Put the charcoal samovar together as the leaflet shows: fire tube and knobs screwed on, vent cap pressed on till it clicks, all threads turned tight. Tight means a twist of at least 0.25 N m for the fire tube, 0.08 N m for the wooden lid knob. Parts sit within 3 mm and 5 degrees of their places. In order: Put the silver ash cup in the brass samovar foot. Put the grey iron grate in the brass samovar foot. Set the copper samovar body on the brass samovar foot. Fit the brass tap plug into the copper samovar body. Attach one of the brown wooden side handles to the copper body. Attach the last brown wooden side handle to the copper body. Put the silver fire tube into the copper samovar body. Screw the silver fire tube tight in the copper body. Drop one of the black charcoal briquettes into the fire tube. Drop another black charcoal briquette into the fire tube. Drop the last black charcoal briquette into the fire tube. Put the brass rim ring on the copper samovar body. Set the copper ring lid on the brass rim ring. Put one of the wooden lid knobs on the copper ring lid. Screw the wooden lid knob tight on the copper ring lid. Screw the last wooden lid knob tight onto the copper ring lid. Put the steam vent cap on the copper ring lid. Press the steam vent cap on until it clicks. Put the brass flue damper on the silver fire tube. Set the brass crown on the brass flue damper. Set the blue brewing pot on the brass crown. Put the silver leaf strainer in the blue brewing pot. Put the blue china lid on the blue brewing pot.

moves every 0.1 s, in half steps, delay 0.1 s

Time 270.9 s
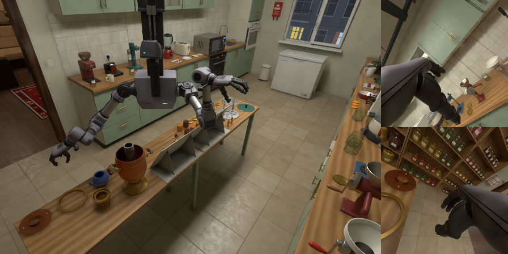C534 R306730485485599503412488454042t515518624i523575625m505575626r489540566l473538559e330716571 L559611488569569478445570546096t515512623i526395624m505394625r484394622l460398603e530673523

R500540500e500540500 L500540500e500540500
R500538500e500540500 L500538500e500538500
R500534500e498538500 L500534500e498534498
R500526500e494534497 L500526500e497528495
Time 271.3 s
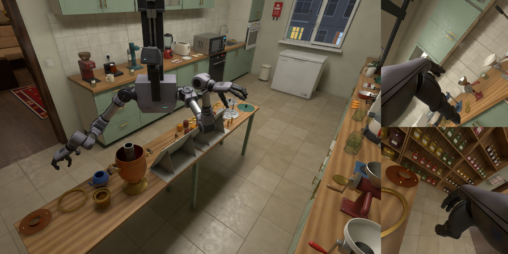C534 R306738485485599503412488454042t515518624i523575625m505575626r489540566l473538559e330725571 L559619488569569478445570546096t515512623i526395624m505394625r484394622l460398603e530682523

R500516500e496520497 L500516500
hold
hold
hold
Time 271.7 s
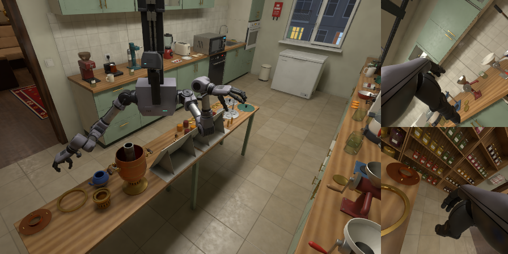C534 R306741485485599503412488454042t515518624i523575625m505575626r489540566l473538559e329728571 L559622488569569478445570546096t515512623i526395624m505394625r484394622l460398603e529684523

hold
hold
R502504498500496500500t500503500i500498500m500496499
R505508497500492500500t500505500i500496500m500495499
R507512495498484500500m500496500
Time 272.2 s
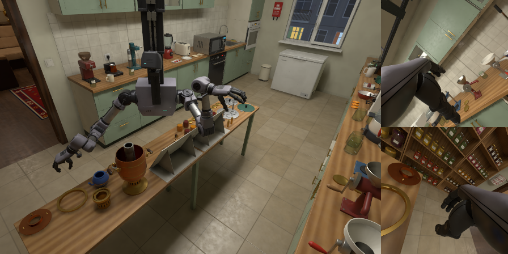C534 R306742484485599502414488451037t515520624i523573625m505572625r489540566l473538559e329728572 L559622488569569478445570546096t515512623i526395624m505394625r484394622l460398603e529684523

R511516494498478498500t500502500i500500501m500499500
R514522492498472498500t501506499i500498500m500497500r500500499l500500499
R516524489498466498500t500499500i500501500m500500501r500499500l500500501
R518526489498464498500t500504499i500497499m500497499r500500499l500500499
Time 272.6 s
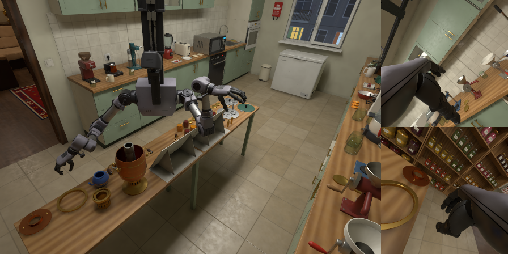C534 R309746482486599498425489434030t515525624i523571625m505570625r489540565l473538559e325726578 L559622488569569478445569546096t515512623i526395624m505394625r484394622l460398603e529684523

R516526489496466497500t500498501i500499500m500501500r500500501l500500501
R516526489496466497500
R516524489497466495500
R517526487497464495500
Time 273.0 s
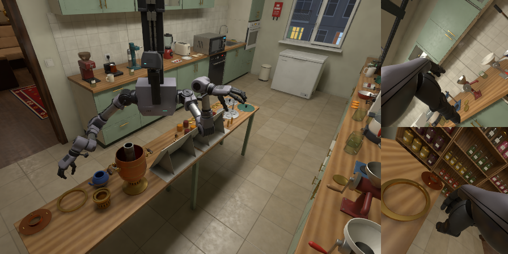C534 R313752479489599494445489417032t515523625i523570625m505570625r489540566l473538560e320721584 L559622488569569478445569546096t515512623i526395624m505394625r484394622l460398603e529684523

R516524489496464497500
R516524489496464497500
R516526489498466498500
R517526487498466498500
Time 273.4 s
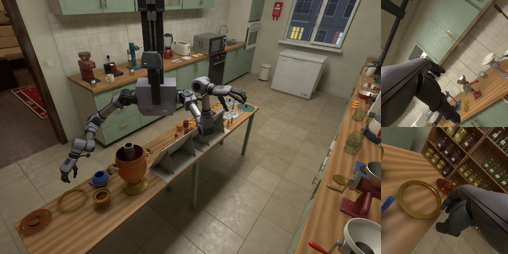C534 R316757477493599490465488407032t515523625i523570625m505570625r489540566l473538560e318719586 L559622488569569478445569546096t515512623i526395624m505394625r484394622l460398603e529684523

R517526487496464497500 L500500500
R514526488496464497500
R514524488498466498500
R514522488498470498500
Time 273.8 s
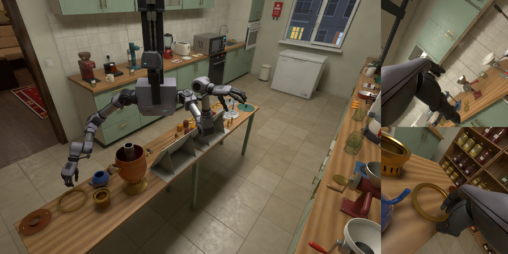C534 R320762474497599487491487401032t515523625i523570625m505570625r489540566l473538560e318719587 L559622488569569478445569546096t515512623i526395624m505394625r484394622l460398603e529684523

R512518490498476498500
R509512493498482498500
R505508497498488498500
hold
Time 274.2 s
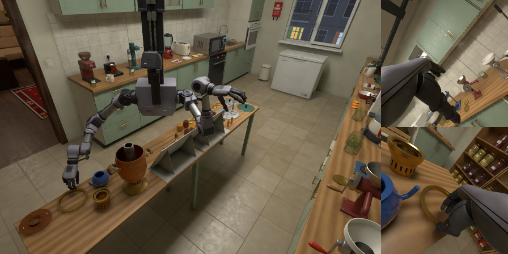C534 R322766472501599486509486401032t515523625i523570625m505570625r489540566l473538560e319720585 L559622488569569478445570546096t515512623i526395624m505394625r484394622l460398603e529684523

hold
hold
hold
hold
R502500500
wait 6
R500506500
R500510500
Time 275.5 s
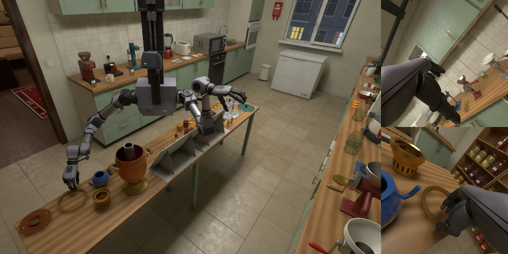C534 R323766472501599486509486401032t515523625i523570625m505570625r489540566l473538560e319720585 L559622488569569478445570546096t515512623i526395624m505394625r484394622l460398603e529684523

R500516498
R498522498502500500500
R498526500
R500526500
